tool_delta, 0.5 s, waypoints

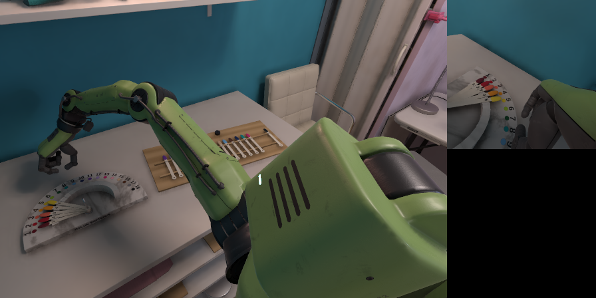R -469 581 567, 3 100 -9, -82 -2 -57, 6, tips 18 32 107, 18 62 108, 6 43 74, -10 40 66. Base. Camera 659, 3 64 77, 100 -4 0

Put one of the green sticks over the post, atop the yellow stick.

R468491502498501525499t500500500i500500500m500500500r500500499 B500500500
